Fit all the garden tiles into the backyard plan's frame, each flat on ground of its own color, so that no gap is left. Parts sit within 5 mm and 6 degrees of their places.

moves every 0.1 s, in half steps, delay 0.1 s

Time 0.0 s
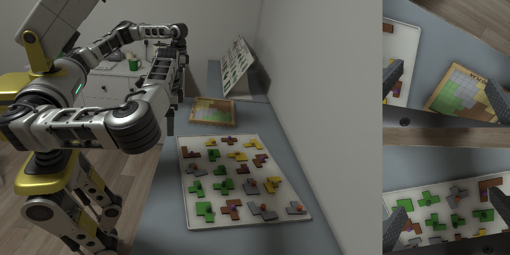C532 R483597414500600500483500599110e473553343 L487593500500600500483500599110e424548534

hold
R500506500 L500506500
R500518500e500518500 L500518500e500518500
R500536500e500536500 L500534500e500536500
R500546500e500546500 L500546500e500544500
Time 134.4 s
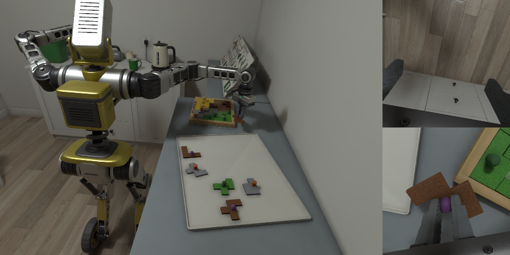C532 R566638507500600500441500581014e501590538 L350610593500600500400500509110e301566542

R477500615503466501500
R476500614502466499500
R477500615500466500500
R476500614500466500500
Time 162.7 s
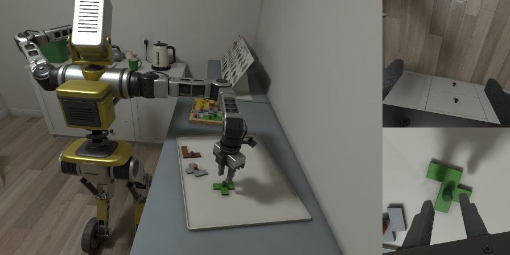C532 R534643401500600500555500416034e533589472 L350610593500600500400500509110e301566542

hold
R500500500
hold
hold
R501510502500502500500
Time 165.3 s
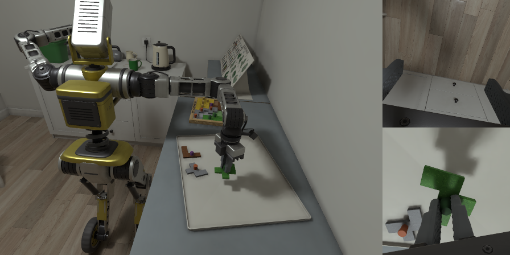C532 R535637409500600499544499410014e533589479 L350610593500600500400500509110e301566542

R509500612503540501500
R509500616502544499500
R510502618500544500500
R509500616501544502500
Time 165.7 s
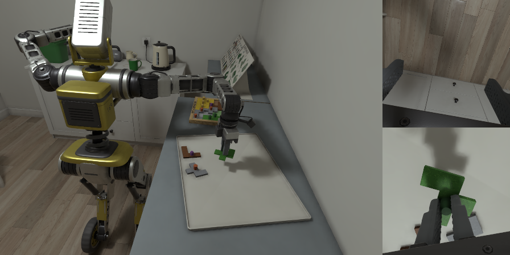C532 R537637434501600500514500401014e529592502 L350610593500600500400500509110e301566542

R509500616501544502500
R509502616500544500500e437488592
R511500615502544499500e428482592
R509498616502544499500e424492581
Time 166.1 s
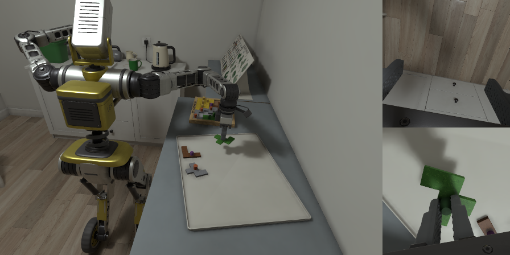C532 R539638459500600500481500402014e516592524 L350610593500600500400500509110e301566542

R509500616500544500500e421502568
R512500617500544500500e421508560
R512500617502544499500
R509500616503544501500
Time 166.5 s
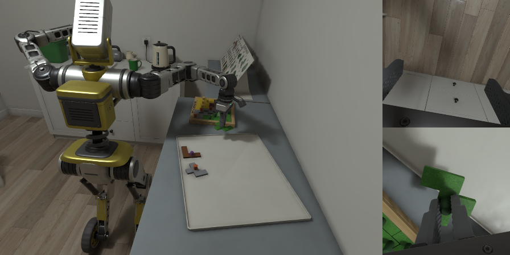C532 R541638485500600499450499413014e499591540 L350610593500600500400500509110e301566542

R509500616501544502500
R509500616500544500500
R510500618502544499500
R511500615502544499500
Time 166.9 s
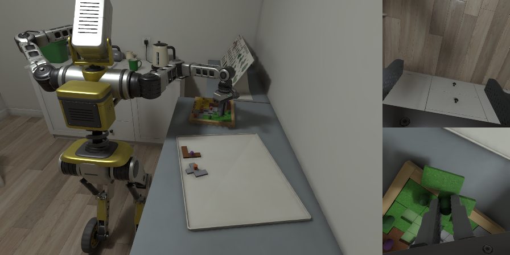C532 R543637511500600499425499434014e484592548 L350610593500600500400500509110e301566542

R510502604500540500500
R508502589502534499500
R504508562502524499500
R502514538500516500500
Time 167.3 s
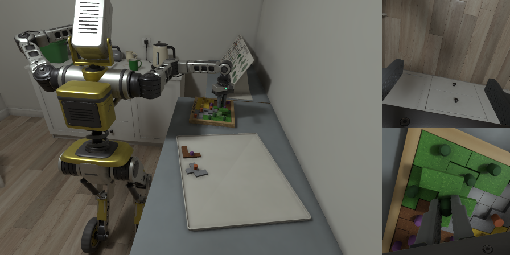C532 R545638532500600500410500457014e476591550 L350610593500600500400500510110e301566542

R502522517
R502524504502502499500
R500526500
R499526498
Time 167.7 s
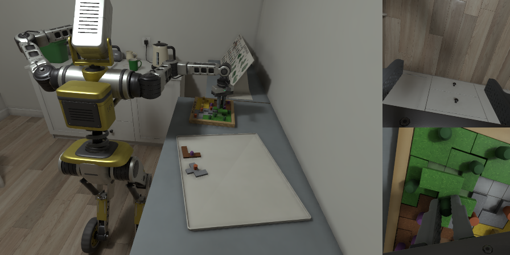C532 R545643536500600500408500462014e475593550 L350610593500600500400500510110e301566542

R499520498
R500512500
R500506500
hold
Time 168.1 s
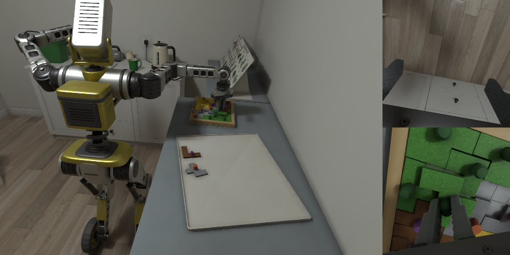C532 R545646536500600500408500462014e474595550 L350610593500600500400500509110e301566542

hold
hold
R502502499500504500500
R501504497500508500500
R499508498
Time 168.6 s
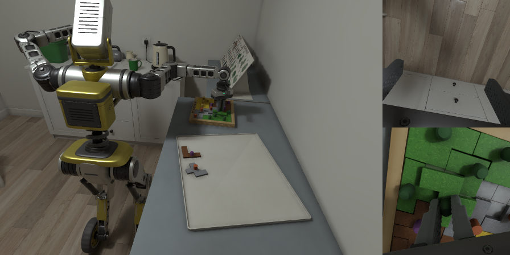C532 R545647536500600500407500463014e475595550 L350610593500600500400500509110e301566542

R500510500
R501512502
R500514500
R500508500
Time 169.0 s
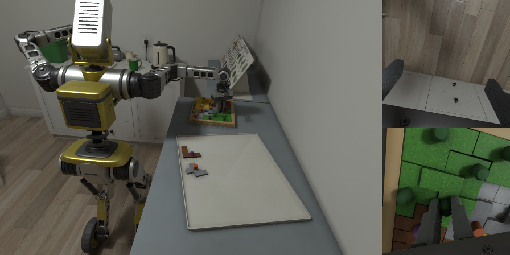C532 R545649535500600500406500465014e475596550 L350610593500600500400500509110e301566542

hold
hold
R500502500500500500510
R500502500500500500508
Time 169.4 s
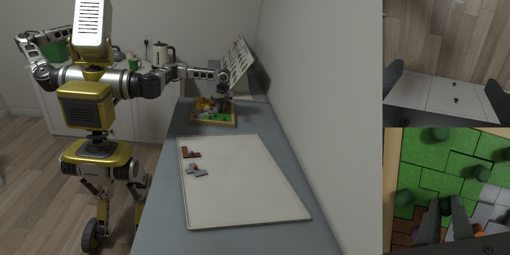C532 R545650535500600500406500465015e475597550 L350610593500600500400500509110e301566542

hold
hold
R500496500
R500486500
R502474499
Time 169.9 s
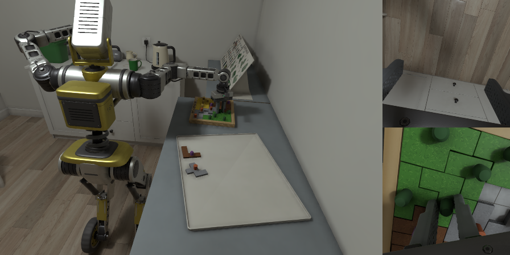C532 R545649535500600500406500465022e475597550 L350610593500600500400500509110e301566542

R500462496
R497462481500494500500
R493470463500484500500
R490480437498476501512
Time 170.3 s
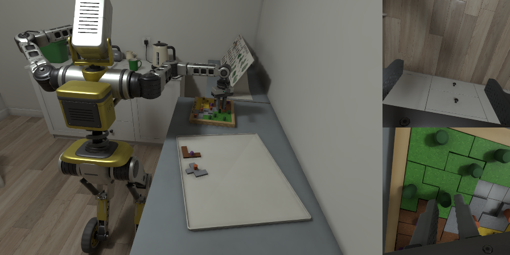C532 R545643534500600500407500464022e475593550 L350610593500600500400500509110e301566542

R485492410498468501500e516508496
R481498394500460500500
R476500390500458500500
R473500389500456500500
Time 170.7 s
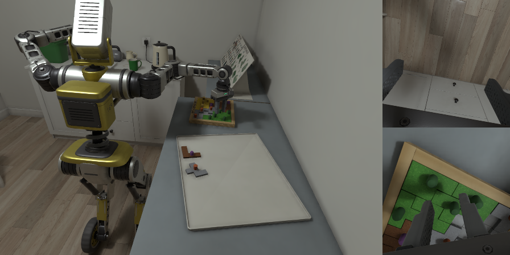C532 R542640515500600500418500443034e479593549 L350610593500600500400500510110e301566542

R473500389498456501500
R471500390498456501500
R467500390498456501500
R465500391500456500500
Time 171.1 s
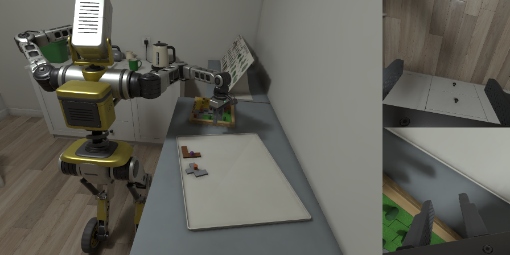C532 R536640491500600500441500419034e489593545 L350610593500600500400500509110e301566542

R465500391500456500500e578502450
R463500392498456501500
R459500392498456501500
R457500393498456501500
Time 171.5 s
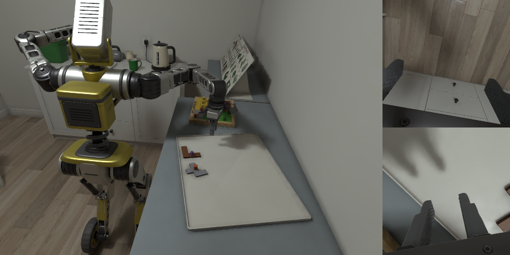C532 R528640467500600500470500405034e506593535 L350610593500600500400500509110e301567542

R457500393498454501500
R456502396500454500500
R455504397500454500500
R455508402498456501500
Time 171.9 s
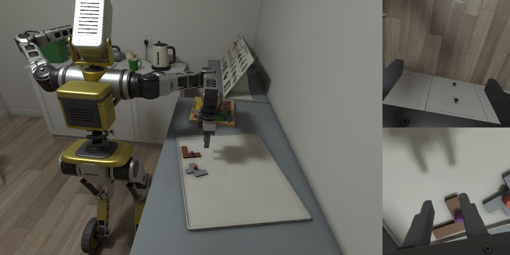C532 R519640444500600500503500400034e523591515 L350610593500600500400500510110e301567542

R461512412498460501500
R470514432500470500500
R479514457500480500500
R487512477498488501500
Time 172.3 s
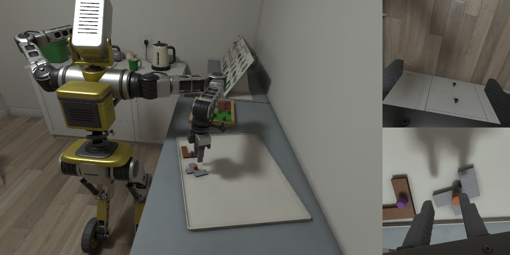C532 R510642425500600501531501405034e531589493 L350610593500600500400500509110e301567542

R495510491
hold
hold
hold
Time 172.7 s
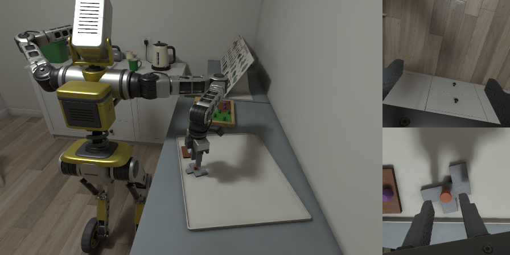C532 R508644422499600500536500407034e532589490 L350610593500600500400500509110e301567542

R501510502
R503520501
R503526501
R501528502
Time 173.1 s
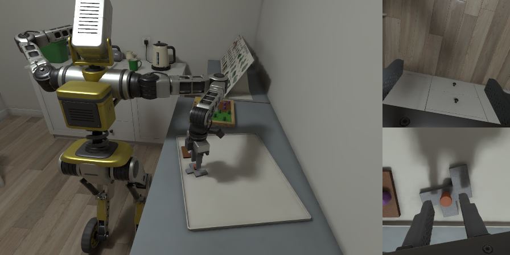C532 R509647422499600500536500407034e532589490 L350610593500600500400500509110e301567542

R500526500
R500518500
R500508500
hold
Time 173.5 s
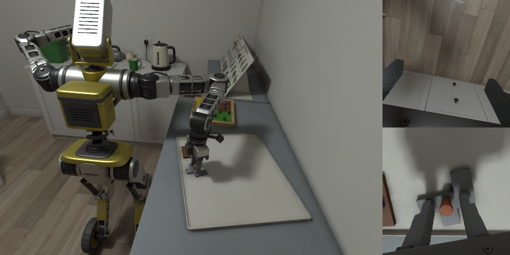C532 R509652422499600500536500407034e532589490 L350610593500600500400500509110e301567542

hold
R500500500499498498466
hold
R500500500500500500500
hold
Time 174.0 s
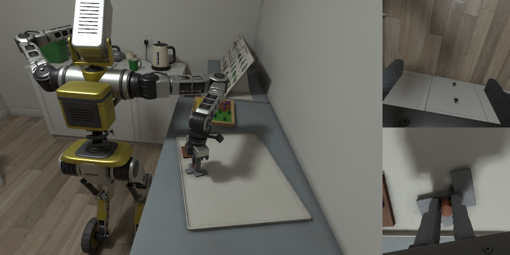C532 R509652422500600499537499407015e532589490 L350610593500600500400500509110e301567542

hold
hold
R500486500
R500468500
R500452504500502500500e498508505
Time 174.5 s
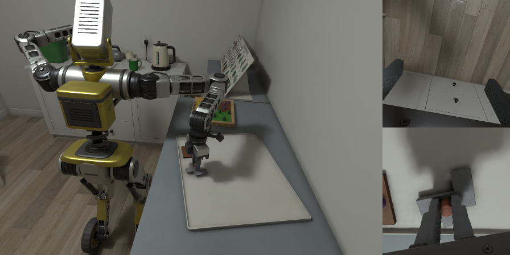C532 R509651422500600499536500407015e532589490 L350610593500600500400500509110e301567542

R503444510500506500500e497510511
R513450527502516499500e495508528
R523462547502530499500
R533480576500546500500
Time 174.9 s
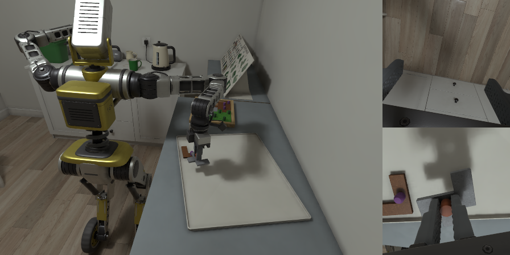C532 R511639426500600500528500404015e531590494 L350610593500600500400500510110e301566542

R540494597500556500500
R541500608500562500500
R538502611500564500500e428502615
R533502614502566499500e417488607
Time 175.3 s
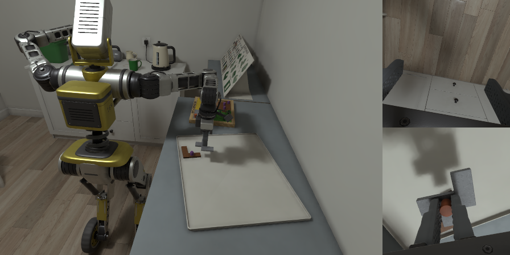C532 R519637447500600499485499401015e522592516 L350610593500600500400500509110e301566542

R530500616502566499500e408492599
R525500616502564499500e403508585
R522500618502562499500e400504571
R516498621501564502500e395480562
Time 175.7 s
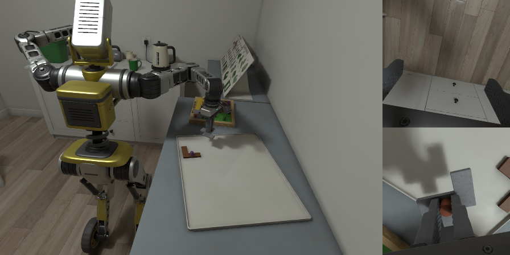C532 R525638473500600499441500419015e502592538 L350610593500600500400500509110e301566542

R514500620501564502500e395480551
R509500620502564499500
R504500619502564499500
R499500619502564499500
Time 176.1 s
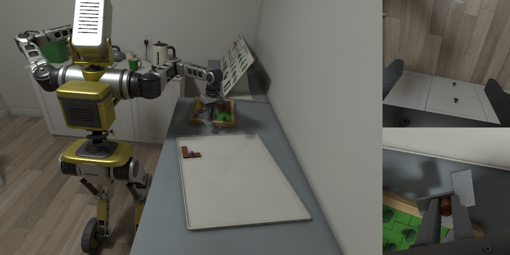C532 R528637500500600500411500455015e479590549 L350610593500600500400500509110e301566542

R494500618500564500500
R491502608500558500500
R491502592502550499500
R494506563503536501500
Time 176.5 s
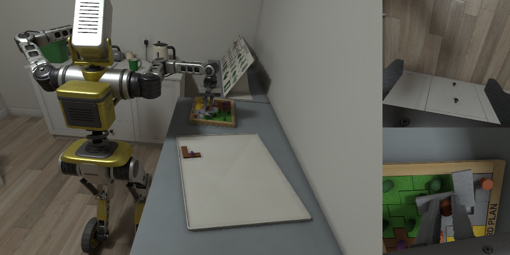C532 R526638524500600499400500498015e461592552 L350610593500600500400500509110e301566542

R495514537501524502500
R498522517
R498526505
R499526498502500499500
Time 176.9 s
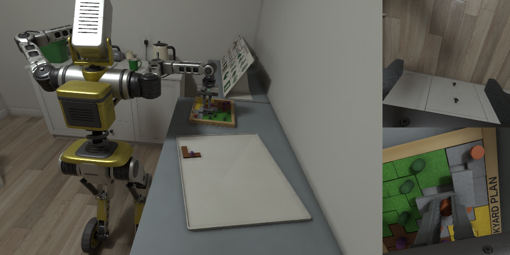C532 R525641532499600500401499513015e457593552 L350610593500600500400500510110e301566542

R501524497
R500520500
R500514500
R500506500
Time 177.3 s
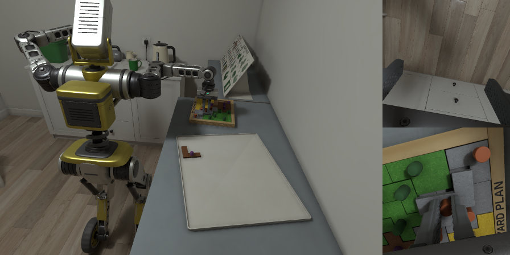C532 R525646531499600501401499513015e456596552 L350610593500600500400500509110e301566542

hold
hold
R500500500502494504500
R500502500504488507500
R499506498503490505500
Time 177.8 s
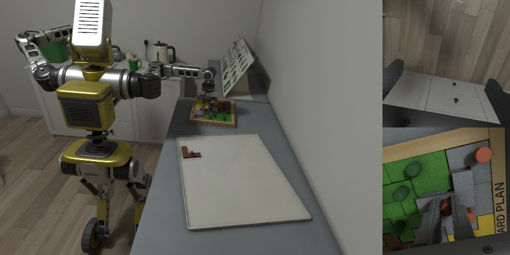C532 R525647531498600501401498511015e457596552 L350610593500600500400500509110e301566542

R499508498
R500510500
R500512500
R500508500
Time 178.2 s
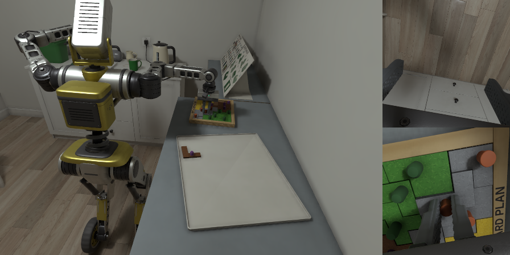C532 R525648531496600502400496507015e458596552 L350610593500600500400500509110e301566542

hold
hold
R500502500498500501510
R500502500498500501508
hold
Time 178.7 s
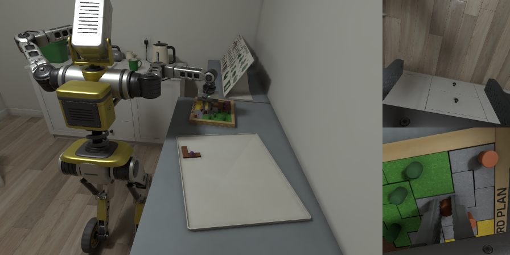C532 R525649531496600502400496507015e458597552 L350610593500600500400500509110e301566542

hold
R500496500
R500486500
R499474498
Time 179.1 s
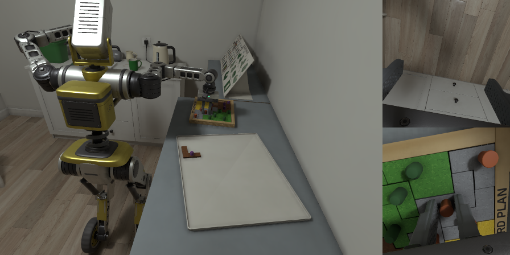C532 R525649531496600501400496507023e458597552 L350610593500600500400500509110e301566542

R500464496500498500500
R502464483502488499500
R502472462502476499500
R500482438502460499511
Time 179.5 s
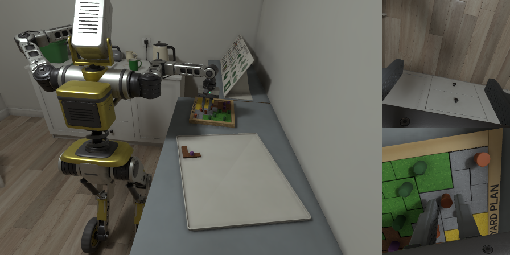C532 R525642529496600502400496503023e459593552 L350610593500600500400500509110e301566542

R498492414503446501500
R498498401503436501500e554480495 Le500500500
R492500395502430499500e559466490
R486500391502428499500e566474487
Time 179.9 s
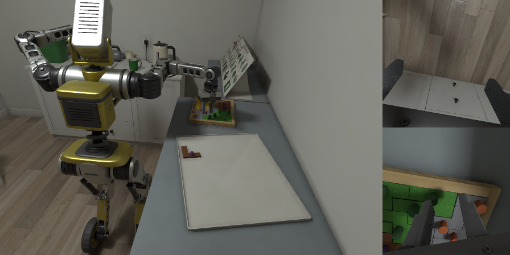C532 R525640512495600503406496465034e468591551 L350610593500600500400500510110e301566542

R481500392503428501500e574482482
R478500393501428502500e582488471
R475500393501428502500
R472500395501426502500
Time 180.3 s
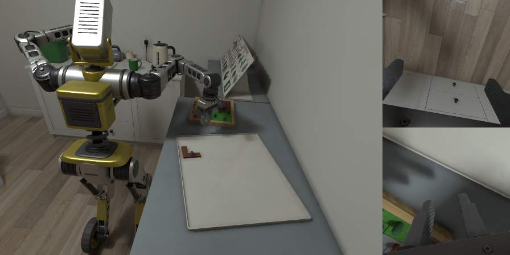C532 R521640488494600502437498422034e485586547 L350610593500600500400500509110e301566542

R468500397501426502500
R464500397502426504500
R461504396502426504500
R461508405501428502500
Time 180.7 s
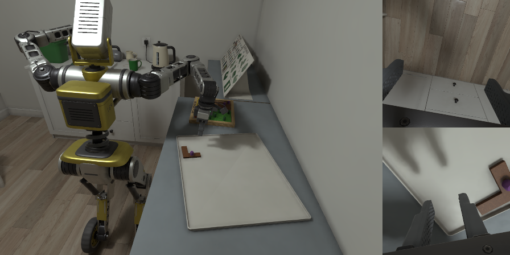C532 R514640465492600500487499401034e504583536 L350610593500600500400500509110e301566542

R463512416499434503500
R471512434499448503500
R481514458499466503500
R490512478498480501500
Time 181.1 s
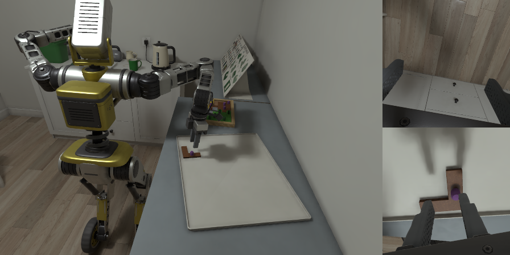C532 R506642447491600497533500406034e519581520 L350610593500600500400500509110e301566542

R498508492
R499506498
hold
R500500500
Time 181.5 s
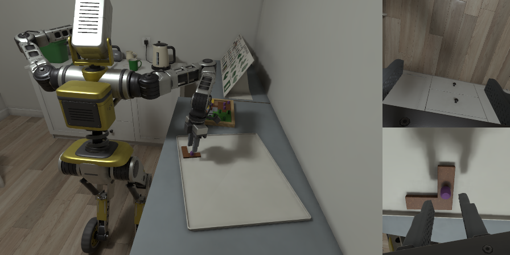C532 R505644444491599495542500409034e521581517 L350610593500600500400500509110e301566542

hold
hold
R500508500
R500518500500502500500
R501526502e503508496
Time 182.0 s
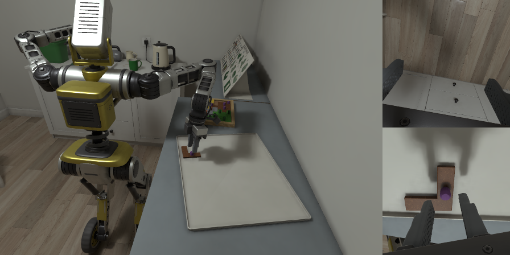C532 R505645444491599495541500409034e521581517 L350610593500600500400500509110e301566542

R501530502
R500526500
R500518500
R500508500
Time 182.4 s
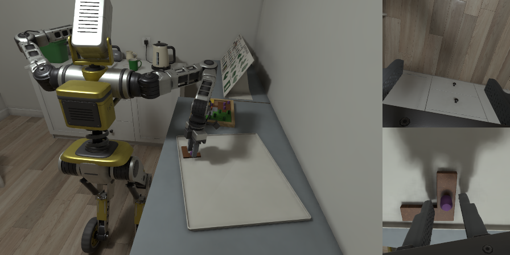C532 R505651444491599495541500409034e522582516 L350610593500600500400500509110e301566542

hold
hold
R500500500500500500466
hold
hold
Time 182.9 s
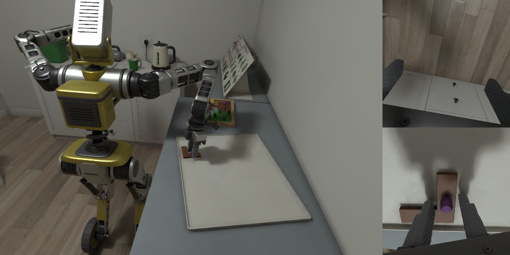C532 R505652444491599495541500409020e522582516 L350610593500600500400500509110e301566542

hold
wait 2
R500486500
R500468500
R500452504
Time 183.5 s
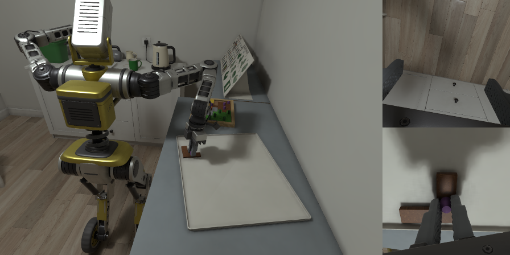C532 R505651444491599495541500409014e522582516 L350610593500600500400500509110e301566542

R503444510500504500500
R513450527500514500500
R524462551500526500500
R535480576500538500500
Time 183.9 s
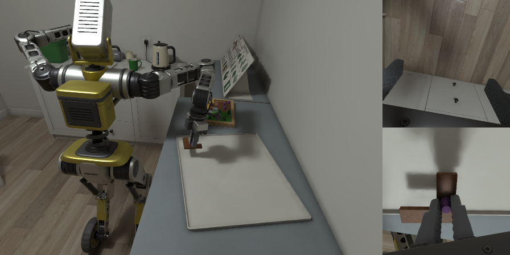C532 R506640447491599496536499407014e518582521 L350610593500600500400500509110e301566542

R542494598500546500500e423512579
R545500610503550501500e416516576
R548500615502552499500e413518566
R548502615502554499500
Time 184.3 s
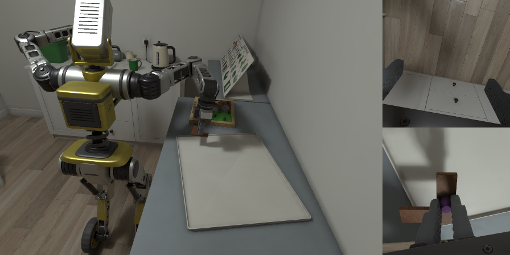C532 R515637467489599499505499400014e502584537 L350610593500600500400500509110e301567542

R546502616502554499500
R544500617502552499500
R541500619500552500500e432482526
R541500619500552500500e442476518
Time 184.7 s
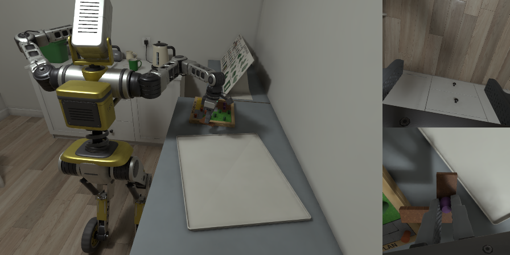C532 R525637493490599503466499406014e485586547 L350610593500600500400500509110e301566542

R541500619502552499500e456486511
R537500621502552499500
R534500620502550499500
R532500620502550499500
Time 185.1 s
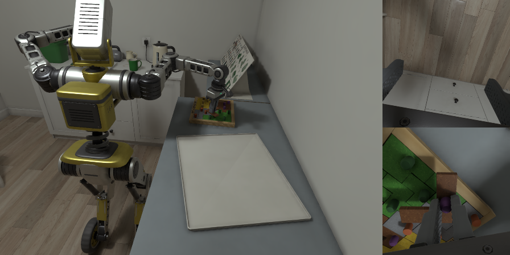C532 R533637519491599506433499426014e474584550 L350610593500600500400500509110e301567542

R530500621502552499500
R528500622502552499500
R525502621502552499500
R521502609502548499500
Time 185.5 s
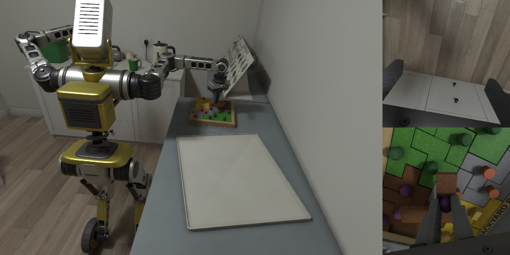C532 R539637546495599509410499456014e471584551 L350610593500600500400500510110e301567542

R519502592500540500500
R513508566500528500500
R510516538502518499500
R506522515502510499500
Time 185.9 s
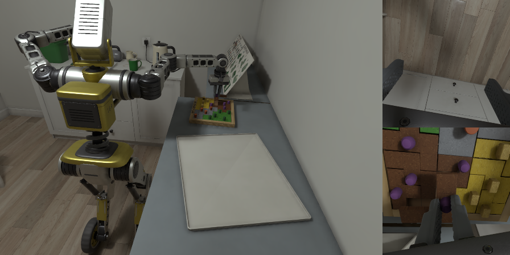C532 R542638566497600509401499483014e472585551 L350610593500600500400500509110e301567542

R504524503
R502526499
R500526500
R499520498
